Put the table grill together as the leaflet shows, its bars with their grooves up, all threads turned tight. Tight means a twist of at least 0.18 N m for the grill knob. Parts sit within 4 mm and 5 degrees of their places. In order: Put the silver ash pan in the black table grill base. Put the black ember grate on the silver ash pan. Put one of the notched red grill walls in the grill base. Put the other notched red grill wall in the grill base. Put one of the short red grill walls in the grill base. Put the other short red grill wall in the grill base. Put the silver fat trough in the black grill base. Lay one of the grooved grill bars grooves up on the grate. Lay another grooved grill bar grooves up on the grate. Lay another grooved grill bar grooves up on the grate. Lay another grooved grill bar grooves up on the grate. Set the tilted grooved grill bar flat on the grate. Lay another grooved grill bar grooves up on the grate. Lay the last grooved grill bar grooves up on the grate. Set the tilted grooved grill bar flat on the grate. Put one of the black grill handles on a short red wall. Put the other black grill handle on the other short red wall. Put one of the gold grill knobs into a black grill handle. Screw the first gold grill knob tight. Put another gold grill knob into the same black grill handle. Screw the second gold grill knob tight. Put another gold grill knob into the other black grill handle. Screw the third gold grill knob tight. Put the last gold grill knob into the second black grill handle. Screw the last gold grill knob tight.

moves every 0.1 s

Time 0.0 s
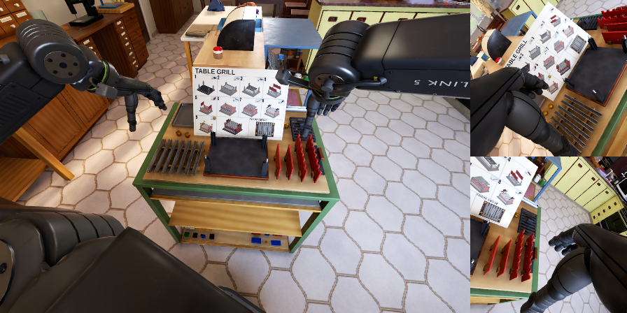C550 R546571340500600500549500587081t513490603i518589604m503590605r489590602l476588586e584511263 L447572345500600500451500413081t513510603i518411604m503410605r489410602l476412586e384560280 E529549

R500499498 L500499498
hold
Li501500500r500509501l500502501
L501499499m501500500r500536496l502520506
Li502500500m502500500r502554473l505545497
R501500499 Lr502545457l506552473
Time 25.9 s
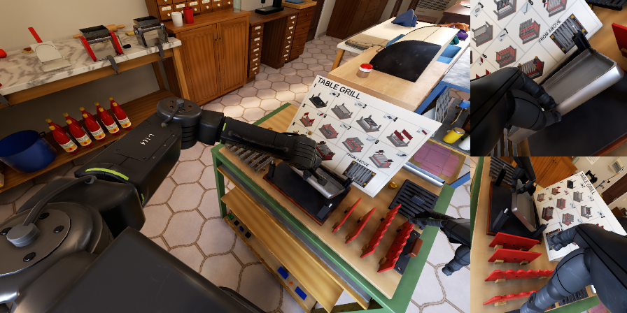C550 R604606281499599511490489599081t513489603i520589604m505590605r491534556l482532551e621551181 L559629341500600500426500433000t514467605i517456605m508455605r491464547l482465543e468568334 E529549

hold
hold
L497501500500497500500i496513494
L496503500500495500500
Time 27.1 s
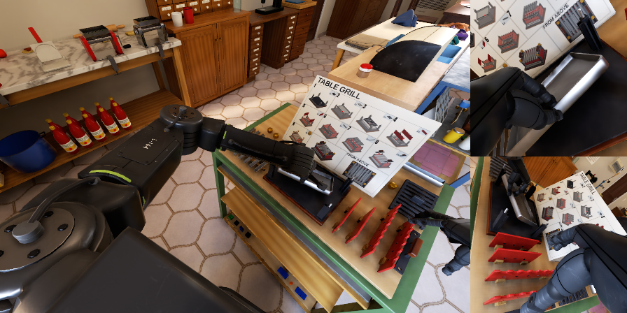C550 R604606281499599511490489599081t513489603i520589604m505590605r491534556l482532551e621551181 L557634341500600500435500424000t517466605i519455606m507456604r491464547l482465543e468572333 E529549

L493515495
L493515495
L494516495
L495516495t500483493m497508495
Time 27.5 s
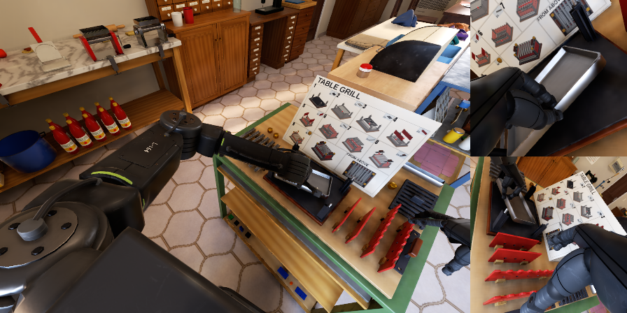C549 R604606281499599511490489599081t513489603i520589604m505590605r491534556l482532551e621551181 L555640340500600500435500424000t517466605i519455606m507457604r491464547l482465543e467576332 E529549

L496515496
L496513497
L497510498t500483493m499506497
L498506499
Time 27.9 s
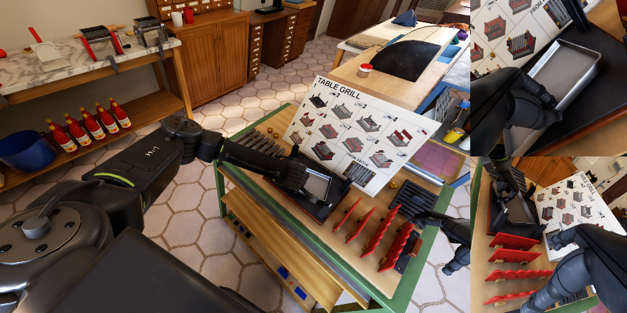C549 R604606281499599511490489599081t513489603i520589604m505590605r491534556l482532551e621551181 L554645339500600500435500424000t516466605i519455606m504457603r491464547l482465543e467579331 E529549

hold
Lt499482492
hold
hold
L499499500500502500500
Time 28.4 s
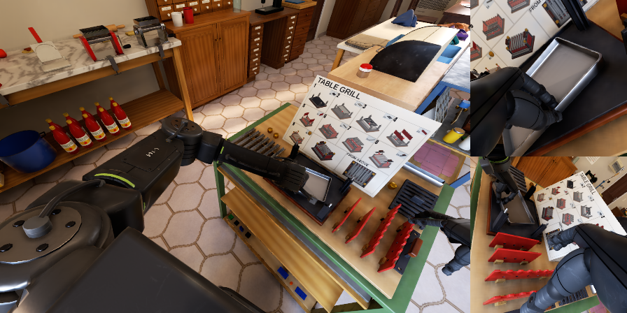C549 R604606281499599511490489599081t513489603i520589604m505590605r491534556l482532551e621551181 L554646339500600500435500424000t515467605i519456606m504458603r491464547l482465543e467579330 E529549

L498499500500505500500t498482493m501505498e500496501
L498499500500506500500e499494502
L499499500500507500500
L499499500500507500500
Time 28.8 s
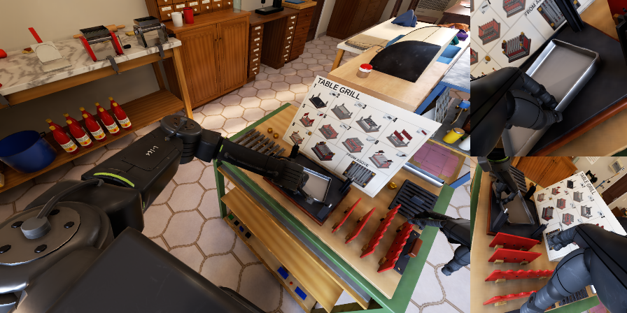C549 R604606281499599511490489599081t513489603i520589604m505590605r491534556l482532551e621551181 L554647339500600500429500429000t515467605i519456606m505458603r491464547l482465543e466578331 E529549

L499499500500507500500t497481492i498511496m499503498
L499499500500507500500
L499499500500506500500
L499499500500506500500
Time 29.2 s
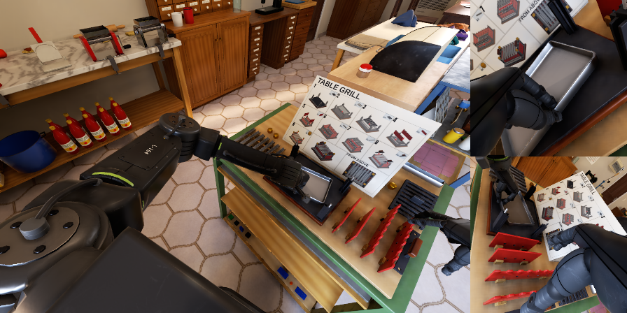C549 R604606281499599511490489599081t513489603i520589604m505590605r491534556l482532551e621551181 L555646339500600500424500435000t515467605i519455606m505458603r491464547l482465543e465577331 E529549

L499499500500507500500
L499499500500507500500t496482492
L498499500500507500500
L499499500500507500500
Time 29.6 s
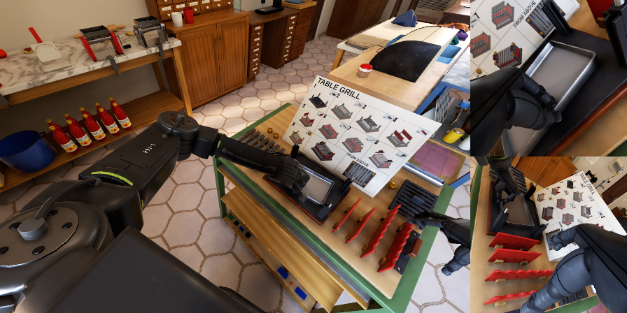C549 R604606281499599511490489599081t513489603i520589604m505590605r491534556l482532551e621551181 L554646339500600500419500442000t515467605i519455606m505458603r491464547l482465543e465576332 E529549

L499499500500507500500
L499499500500507500500
L499499499500507500500t495482492i499512495m500503499
L499499499500507500500
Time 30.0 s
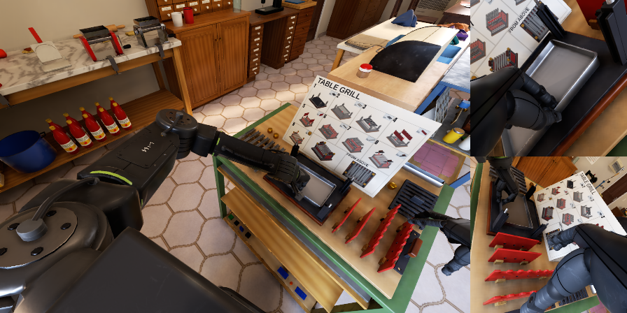C550 R604606281499599511490489599081t513489603i520589604m505590605r491534556l482532551e621551181 L555646339500600500414500449000t514467605i520455606m505458604r491464547l482465543e464575332 E529549

L499499499500507499500
L499499500500506500500i497509496
L498499500500506500500
L498499500500506500500
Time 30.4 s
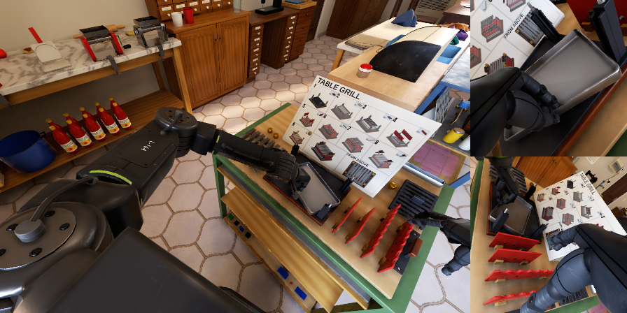C549 R604606281499599511490489599081t513489603i520589604m505590605r491534556l482532551e621551181 L555647339500600500410500456000t511467605i521457605m505455605r491464547l482465543e464574333 E529549

L499499500500506500500
L499499500500505500500
Lt500482492m500506497
hold
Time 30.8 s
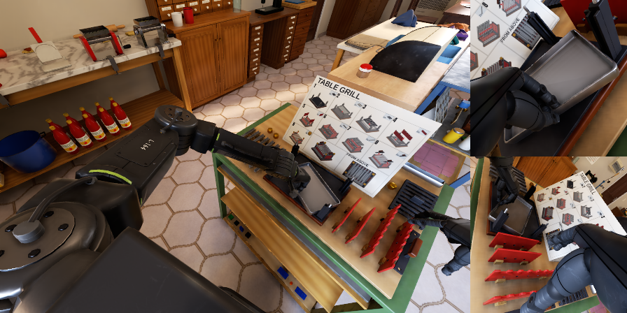C550 R604606281499599511490489599081t513489603i520589604m505590605r491534556l482532551e621551181 L555647339500600500408500461000t511467605i521457605m505455605r491464547l482465543e464573333 E529549

hold
L499499499500498500500
L499499499500495500500
L499499499500493500500e502501499
L499499499500493499500
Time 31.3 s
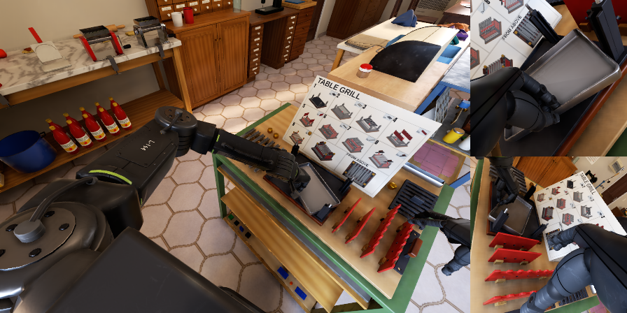C550 R604606281499599511490489599081t513489603i520589604m505590605r491534556l482532551e621551181 L555647339500600500410500456000t511467604i520457605m505455605r491464547l482465543e464574333 E529549

L499499499500493499500t501482493
L499499499500494500500
L499499499500494500500
L499499499500493500500
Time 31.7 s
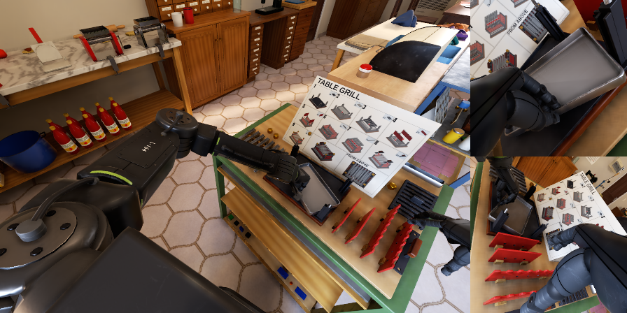C550 R604607281499599511490489599081t513489603i520589604m505590605r491534556l482532551e621551181 L555647339500600500414500449000t511467605i520458605m505454605r491464547l482465543e464575332 E529549

L499499499500493500500
L500499499500493500500t502481492m499508496
L500499499500493500500
L500499499500493500500
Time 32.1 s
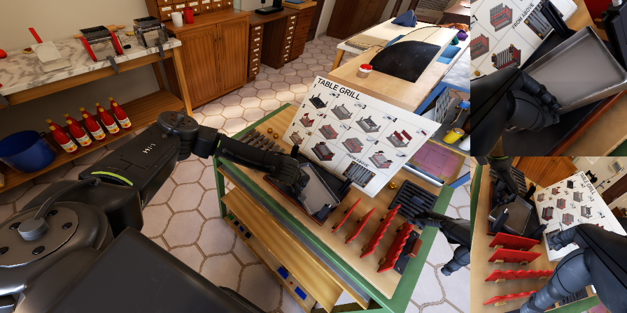C550 R604606281499599511490489599081t513489603i520589604m505590605r491534556l482532551e621551181 L555647339500600500419500442000t511467605i520458605m505454605r491464547l482465543e465576332 E529549

L499499499500493500500
L499499499500493500500t504481492
L499499499500494500500
L499499500500494500500
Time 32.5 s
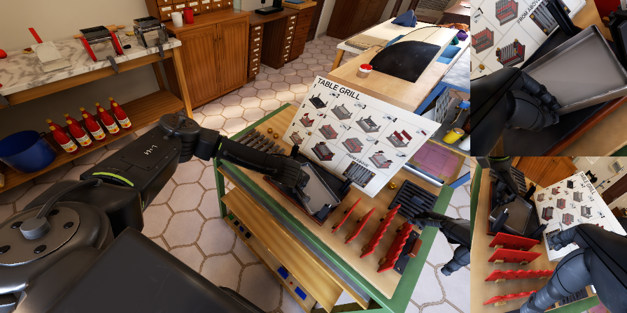C549 R604606281499599511490489599081t513489603i520589604m505590605r491534556l482532551e621551181 L555647339500600500424500435000t510466605i520458605m505453605r491464547l482465543e466577331 E529549

L499499500500493500500
L499499500500493500500
L499499499500493500500
L499499499500493500500t505481492m500509495
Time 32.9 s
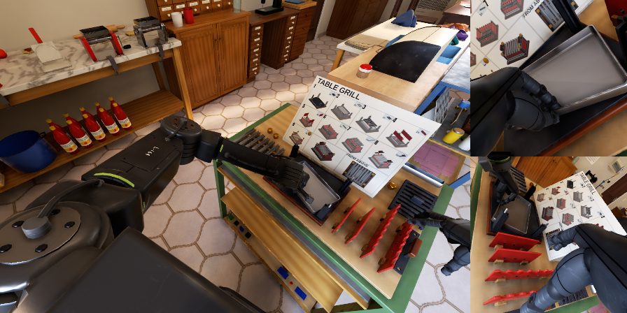C549 R604606281499599511490489599081t513489603i520589604m505590605r491534556l482532551e621551181 L555647339500600500429500429000t511467605i520458605m505454605r491464547l482465543e466579331 E529549

L499499499500493500500
L499499499500493500500
L499499500501493500500
L499499500501493500500e505501499
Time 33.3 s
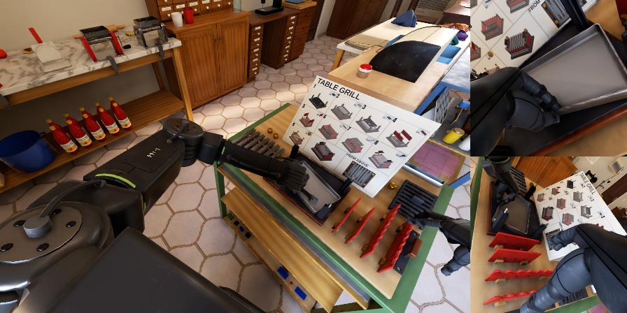C549 R604606281499599511490489599081t513489603i520589604m505590605r491534556l482532551e621551181 L555647339500600500435500424000t511466605i520458605m506453605r491464547l482465543e468580330 E529549

L499499500500493499500
L499499499500493499500t506481492m498510495
L499499499500493500500
L499499499500493500500
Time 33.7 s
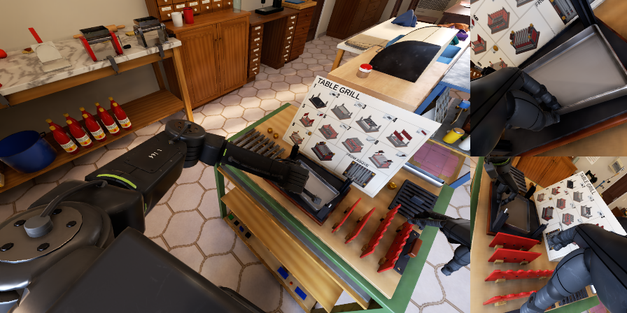C549 R604606281499599511490489599081t513489603i520589604m505590605r491534556l482532551e621551181 L555647339500600500442500418000t512467605i520458605m505453605r491464547l482465543e469580330 E529549

L499499500500493500500
L499499499500494500500
L499499499500496500500
hold
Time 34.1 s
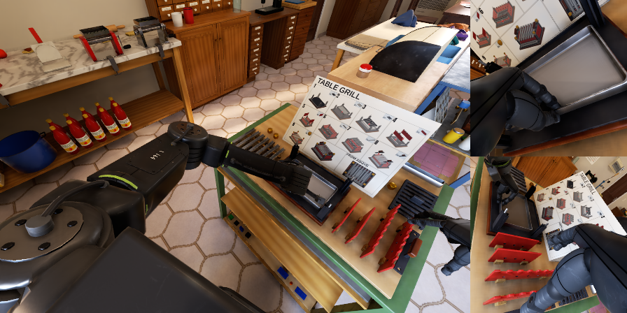C549 R604606281499599511490489599081t513489603i520589604m505590605r491534556l482532551e621551181 L555647339500600500448500414000t512467605i520458605m505454605r491464547l482465543e470581329 E529549

hold
Lt505485495i498506498m500507497
Lt502495498i499502499m500503499
Lt500501500i500499500m500499500
Lt500501500i500499500
Lt500501500i500498500m500498500
Lt500502500i500497500m500497500
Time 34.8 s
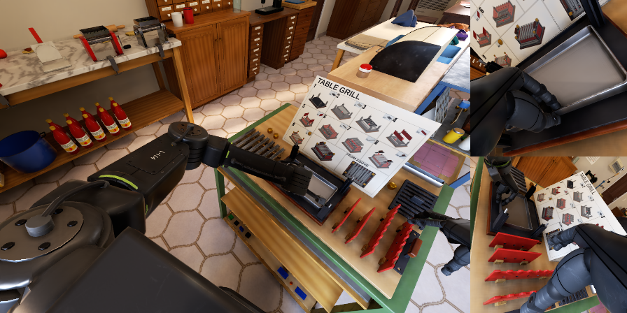C549 R604606281499599511490489599081t513489603i520589604m505590605r491534556l482532551e621551181 L555647339500600500449500414002t512469605i520456605m505452605r491464547l482465543e470581329 E529549

L499500500t500505500i500493500m500494500r500501501l500500501
Lt501506499i500491500m500494500r501502503l500500502
Lm500497500r500501505l500501503
Ll501502505
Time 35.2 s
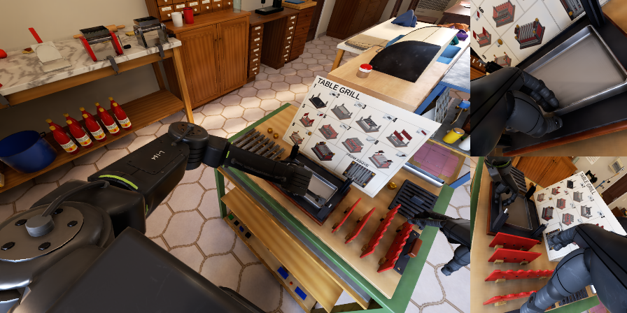C549 R604606281499599511490489599081t513489603i520589604m505590605r491534556l482532551e621551181 L555647339500600500449500414014t512474604i520448605m505446605r492466550l481465545e470581329 E529549

L498497500r500500502
L497484500r500500502l500500502
L494469500500501500500l500500501e493482508
L483459501501504499500r500500502l500500501e479475512
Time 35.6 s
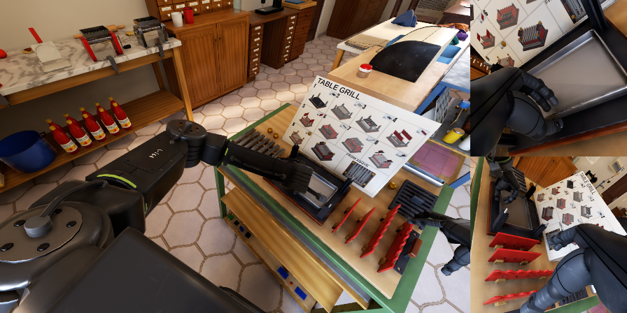C549 R604606281499599511490489599081t513489603i520589604m505590605r491534556l482532551e621551181 L554642339500600500448500414016t513475604i520447605m505446605r491466553l482467548e469579330 E529549

L469457502501507499500
L455462503501511499500r500500502
L447468504501513499500l501500501
L444473504501514498500
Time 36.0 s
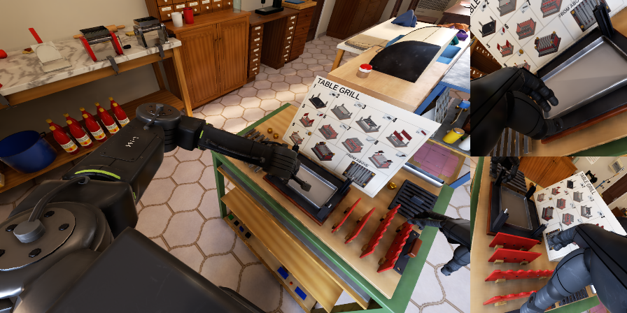C549 R604606281499599511490489599081t513489603i520589604m505590605r491534556l482532551e621551181 L542629340502600502439502421016t513475604i520447605m505446605r492466555l482467549e453570334 E529549

L443475504501515498500
L443475504501515498500e430476487
L442475504502515498500e433473481
L442475504502514498500e432475474
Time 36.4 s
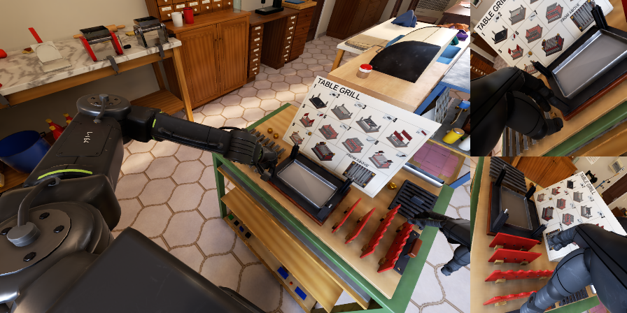C549 R604606281499599511490489599081t513489603i520589604m505590605r491534556l482532551e621551181 L522620342505600504426506433016t513475604i520447605m505446605r492466555l482467550e428562330 E529549

L442475504501514499500
L442474504501514499500
L443475504501515498500
L448477504501514498500
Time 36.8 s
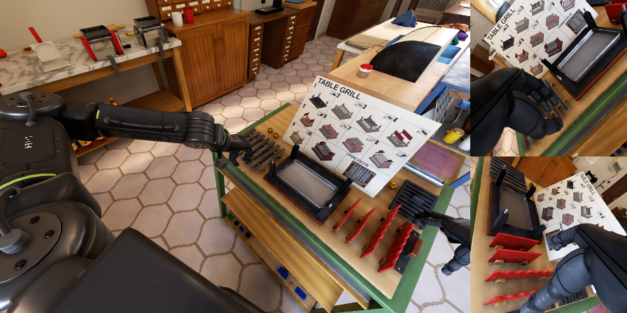C549 R604606281499599511490489599081t513489603i520589604m505590605r491534556l482532551e621551181 L502611343507600505416509447016t513475604i520447605m505446605r492466555l482467550e406555317 E529549

L456480503501512498500
L471486502
hold
hold
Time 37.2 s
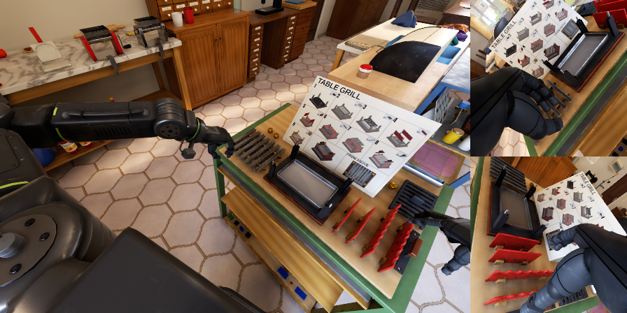C549 R604606281499599511490489599081t513489603i520589604m505590605r491534556l482532551e622551182 L491606344510599505411511456016t513475604i520447605m505446605r492466555l482467550e397553307 E529549

hold
hold
hold
R499498500500502502500
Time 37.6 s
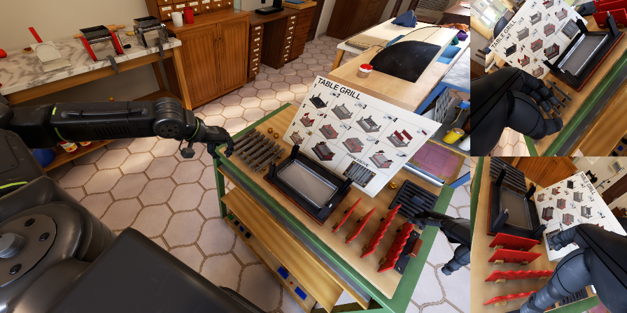C549 R604606281499599511490489599081t513489603i520589604m505590605r491534556l482532551e621551182 L491606344509599505411511456016t513475604i520447605m505446605r492466555l482467550e396553307 E529549

R498497504501505507500
R497494510502510515500
R496489517503516525500
R496483524503522534500
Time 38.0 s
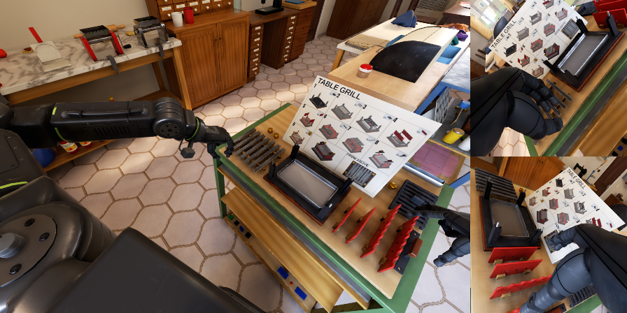C549 R602603286480597514506487599081t513489603i520589604m505590605r491534556l482532551e622550183 L491606344509599505411511456016t513475604i520447605m505446605r492466555l482467550e396553307 E529549

R497475532504528544500
R501467541505534553500
R509458549506539562500
R521449556507543571500
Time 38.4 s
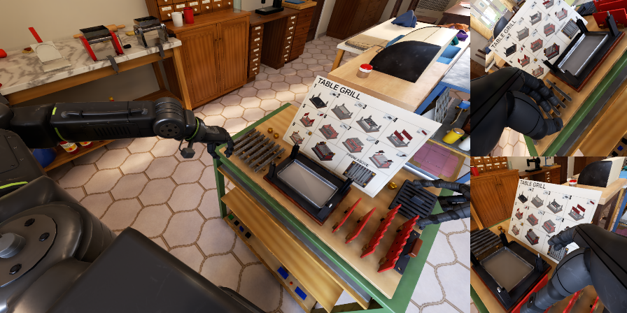C549 R602590302434566537551502586081t513489603i520589604m505590605r491534556l482532551e624548190 L491606344509599505411510456016t513475604i520447605m505446605r492466555l482467550e396553307 E529549

R535442560509547580500
R553440560511550588500
R571442557513551596500
R588451549517552602500
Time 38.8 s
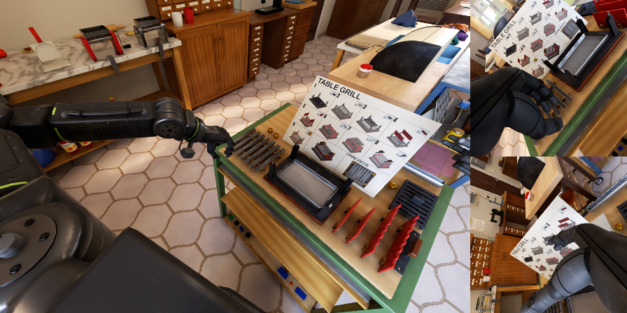C549 R621567324444483581558561553081t513489603i520589604m505590605r491534556l482532551e626548201 L491606344509599505411510456016t513475604i520447605m505446605r492466555l482467550e396553306 E529549

R601467537522552607500e502511538
R606488522526552610500e500511539
R598509509531551609500e498511539
R581526501534548605500e496508537
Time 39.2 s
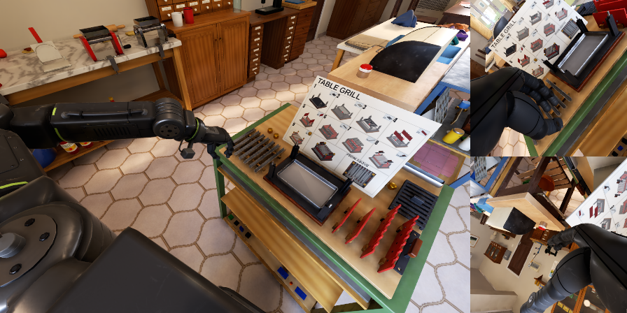C550 R661562332553452570487577562081t513489603i520589604m505590605r491534556l482532551e626552214 L491606344509599505411510456016t513475604i520447605m505446605r492466555l482467550e396553306 E529549

R560538497537546599500e494509537
R540545495538545593500e493509535
R523551495538545587500e492509534
R507553496537545581500e491510531
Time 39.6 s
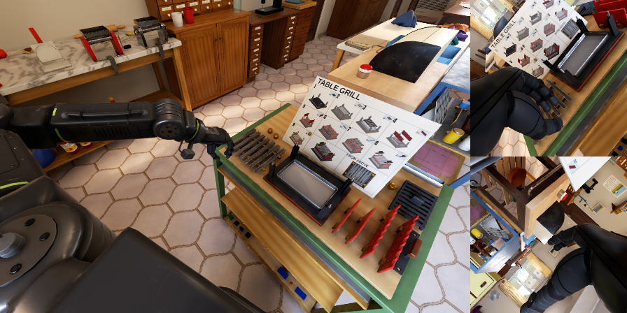C550 R676581329595527518479511597081t513489603i520589604m505590605r491534556l482532551e624556226 L491606344509599505411510456016t513475604i520447605m505446605r492466555l482467550e396553306 E529549

R495551498534545574500e491507531
R485546500530544567500e490507527
R478541502526541559500e491507525
R475534503521538551500e490508520
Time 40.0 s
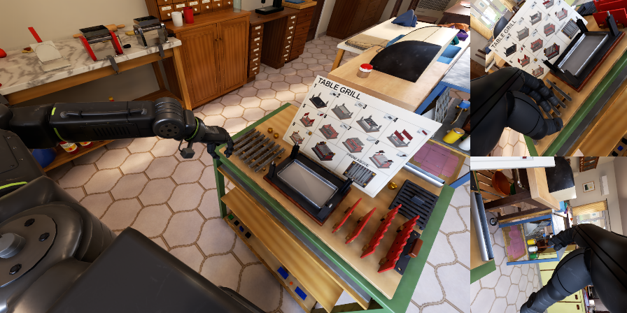C550 R670599329549587499537480591081t513489603i520589604m505590605r491534556l482532551e620558235 L491605344509599505411511456016t513475604i520447605m505446605r492466555l482467550e396553306 E529549

R476528503517533543500e492507519
R478521503513527535500e493506514
R482515502509521526500e495504513
R487509501505514517500
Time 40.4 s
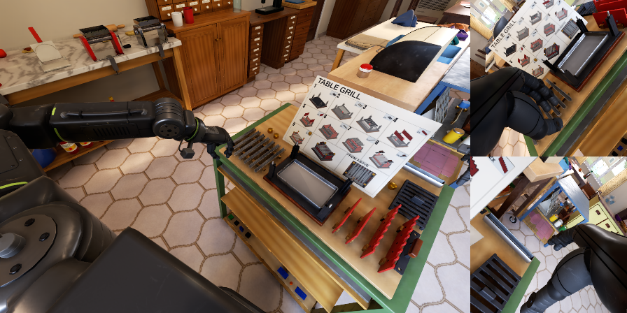C550 R661608331510599503570490571081t513489603i520589604m505590605r491534556l482532551e618560240 L491606344509599505411510456016t513475604i520447605m505446605r492466555l482467550e396553306 E529549

R493505500503508509500
R497502499501503504500
R499500499
hold
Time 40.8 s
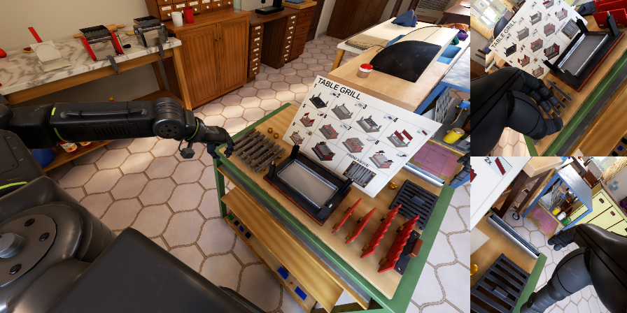C550 R660609331505600504574494567081t513489603i520589604m505590605r491534556l482532551e618561241 L491606344509599505411511456016t513475604i520447605m505446605r492466555l482467550e396553306 E529549

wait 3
R499499498
R499498498
hold
hold
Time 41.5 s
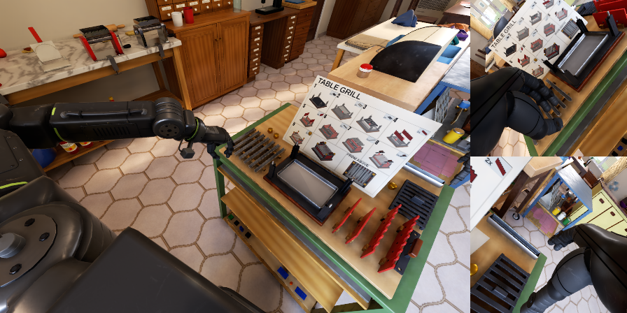C550 R660608331505600504573493568081t513489603i520589604m505590605r491534556l482532551e618561241 L491606344509599505411511456016t513475604i520447605m505446605r492466555l482467550e396553306 E529549

hold
R500512498t500503501i500495501m500497500
R500525498t500508501i500489501m500492500
R500540498t500512501i500486501m500488500
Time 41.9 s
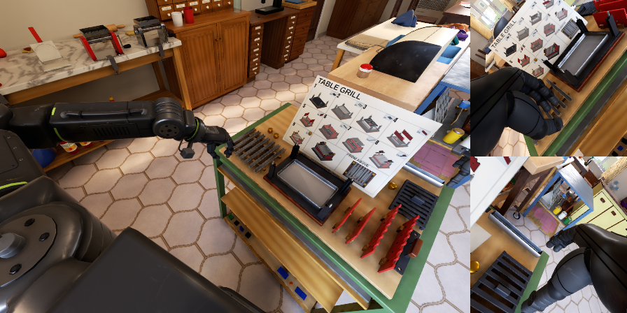C550 R660613331505600504573494568075t513495605i520581606m505584605r491534556l482532551e618562241 L491606344509599505411511456016t513475604i520447605m505446605r492466555l482467550e396553306 E529549

R500547499t500511500i500488500m500488500
R499552499t500511500i500489500m500488500
R499552498t500512500i500489500m500488500
R499547498t500514500i500489500m500488500
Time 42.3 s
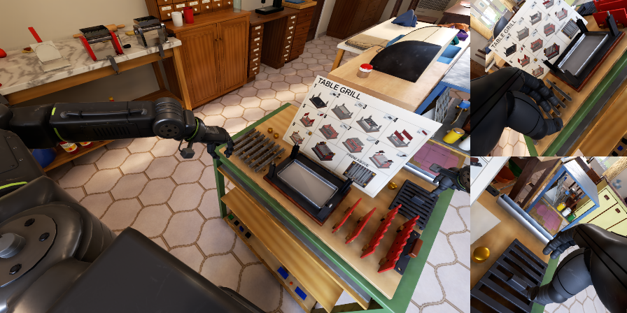C550 R660632331505600504573494568046t513509605i520566606m505569605r491534556l482532551e614571244 L491606344509599505411510456016t513475604i520447605m505446605r492466555l482467550e396553306 E529549

R499539498t500512500i500489500m500488500
R499525499t500510500i500494500m500495500
Rt500503500i500496500m500495500
Rt500503500m500496500
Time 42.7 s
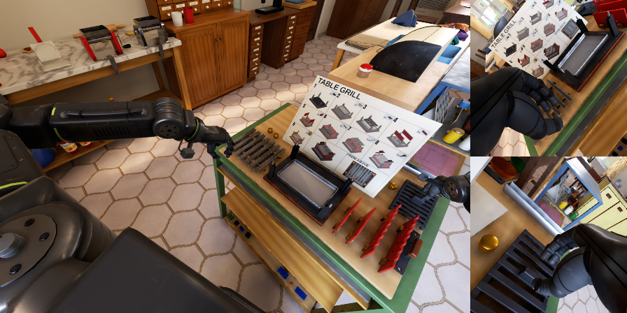C550 R660640331505600504573494568027t513519605i520558606m505560605r491534556l482532551e610576247 L491606344509599505411511456016t513475604i520447605m505446605r492466555l482467550e396553306 E529549

Rt500506499i500495499m500495499r500500499l501501499
R500499498t500501500i500500499m500498500
R500500498t500501500i500501500
R500506498501501499500t500499500
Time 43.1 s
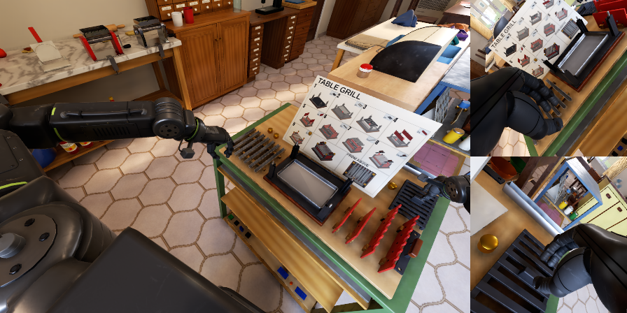C550 R660641331505600504573493568023t513522604i520557605m505557605r491534555l482533550e610576247 L491606344509599505411511456016t513475604i520447605m505446605r492466555l482467550e396553306 E529549

R500512498t500499500
R500516498
R499515498
R499513498
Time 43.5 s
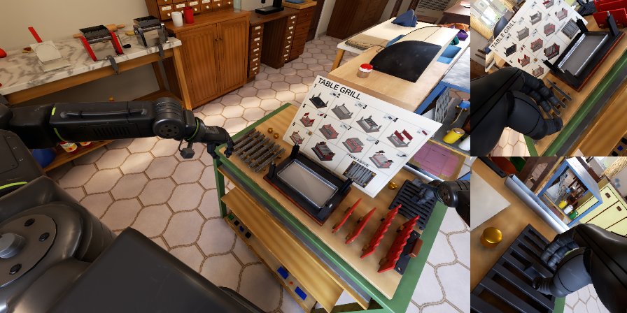C550 R660646330506600505574492567024t513521604i520558605m505557605r491534555l482533550e608579249 L491606344509599505411511456016t513475604i520447605m505446605r492466555l482467550e396553306 E529549

R499511498
R499508499
R499505499
hold
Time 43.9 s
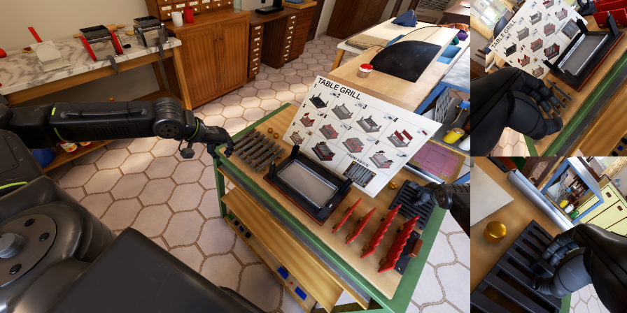C550 R660649330506600505574492567024t513521604i520558605m505557605r491534555l482533550e605580251 L491606344509599505411511456016t513475604i520447605m505446605r492466555l482467550e396553306 E529549

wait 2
Rt500503500i500497500m500497500
Rt500505500i500495500m500495500
Ri500495500m500495500
Rt500504500i500494500m500495500
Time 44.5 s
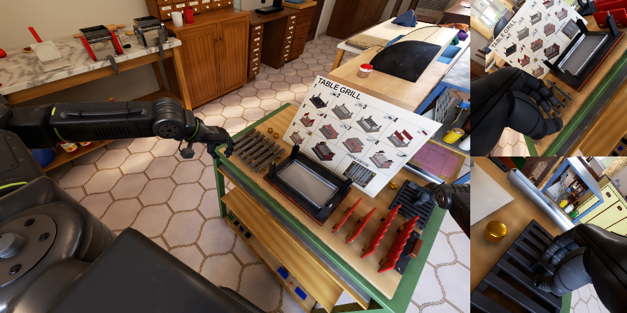C550 R660649331506600505574492567016t513525604i520554605m505553605r491534555l482533550e605581252 L491606344509599505411511456016t513475604i520447605m505446605r492466555l482467550e396553306 E529549

Rt500504500i500494500m500495500
Rt500504500i500494500m500495500
Rt500504500i500494500m500494500
Ri500499499m500499499
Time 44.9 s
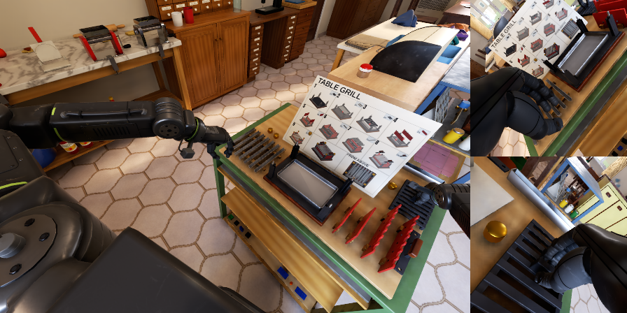C550 R660649331506600505574492567008t513528605i520548606m505549606r491534555l482533550e605581252 L491606344509599505411511456016t513475604i520447605m505446605r492466555l482467550e396553306 E529549

Rt500507498i499495498m500496498
Rt501515494i498492496m499493495r500500498l500500498
Rt502520492i498489496m499490495
R499497498t502519492r500500498
R499495498t502519492i498489496m500490495r500500498l500500498
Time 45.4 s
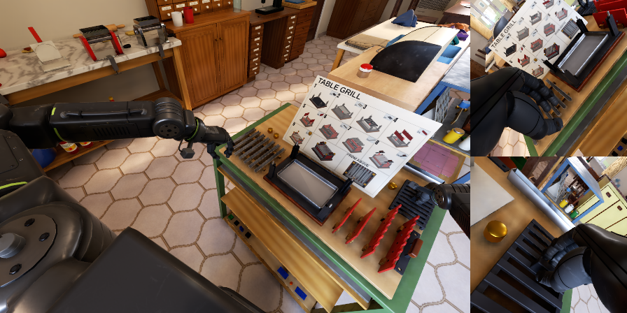C550 R660649330506600505574492567005t513530604i521547605m505548605r492534553l482533548e605581251 L491606344509599505411511456016t513475604i520447605m505446605r492466555l482467550e396553306 E529549

R499492498r500500498
R499487498r500500498l501500498
R499476499e512486492
R499465498i497490496r500500498l500501498
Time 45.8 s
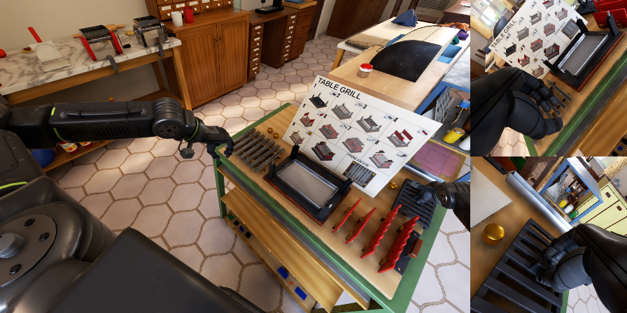C550 R660646330506600505574492567005t513530604i521547605m506548605r492534551l483533546e608579249 L490606344509599505411510456016t513475604i520447605m505446605r492466555l482467550e396553306 E529549

R499455498
R499452498
R499451499t503520492r500501498l500501498
R498453498
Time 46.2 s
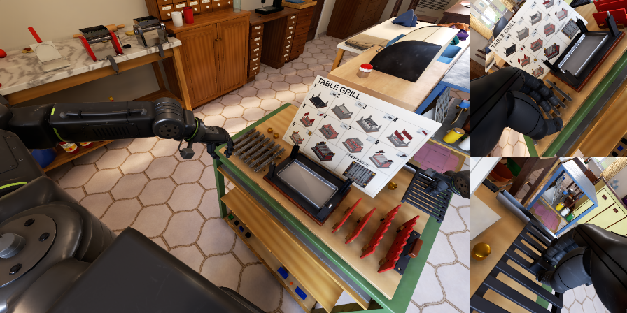C550 R660631330506600505574492567005t513530604i520547605m506548605r492534549l482534544e614571243 L490606344509599505411510456016t513475604i520447605m505446605r492466555l482467550e396553306 E529549

R494453495
R489454489e514479480
R477464477r500501499e517483466
R465476466e518486458
